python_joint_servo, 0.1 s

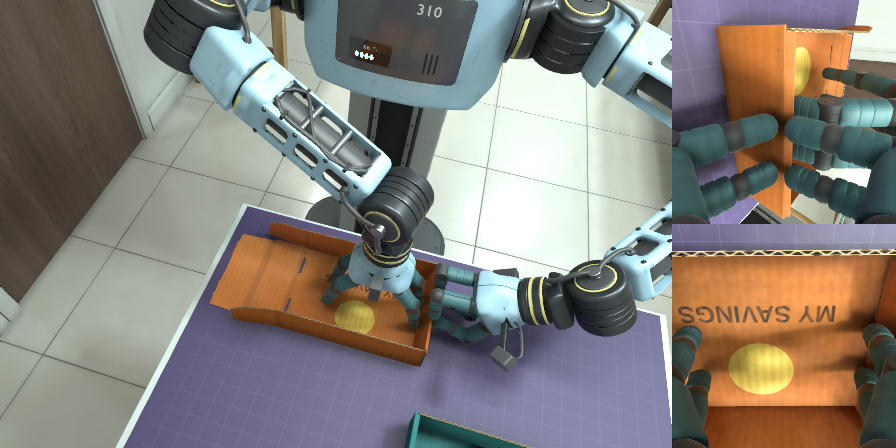R joints 108 -1 -116 82 113 -68 -16, 436 63 27, 0 0 -100, -1 100 0, 112, tips 19 -65 131, 19 64 132, -19 64 132, -19 -66 131. L joints 82 69 -100 108 -42 48 -80, 435 138 47, 1 -82 -57, 0 -57 82, 3, tips 19 8 107, 19 -12 110, -19 -12 110, -19 8 108. Torso joints 595. Base. Camera 787 74 677, -58 -13 -81, -28 96 5
right.servo_j([1.884, -0.017, -2.031, 1.438, 1.976, -1.179, -0.281])
right.gripper.move(0.112)
right.move_thumb(0.019, -0.065, 0.131)
right.move_index(0.019, 0.064, 0.132)
right.move_middle(-0.019, 0.064, 0.132)
right.move_ring(-0.019, -0.066, 0.131)
left.servo_j([1.425, 1.211, -1.737, 1.882, -0.728, 0.845, -1.390])
left.gripper.move(0.003)
left.move_thumb(0.019, 0.008, 0.107)
left.move_index(0.019, -0.012, 0.110)
left.move_middle(-0.019, -0.012, 0.110)
left.move_ring(-0.019, 0.008, 0.108)
torso.move(0.595)
base.move(0.000, 0.000, 0.000)

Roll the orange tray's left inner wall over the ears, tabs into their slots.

right.servo_j([1.870, -0.051, -2.026, 1.399, 1.977, -1.187, -0.281])
right.move_thumb(0.019, -0.066, 0.131)
right.move_index(0.019, 0.066, 0.131)
right.move_middle(-0.019, 0.066, 0.131)
right.move_ring(-0.019, -0.066, 0.130)
left.servo_j([1.418, 1.209, -1.735, 1.878, -0.721, 0.845, -1.399])
left.move_index(0.019, -0.012, 0.112)
left.move_middle(-0.019, -0.012, 0.111)
left.move_ring(-0.019, 0.005, 0.106)
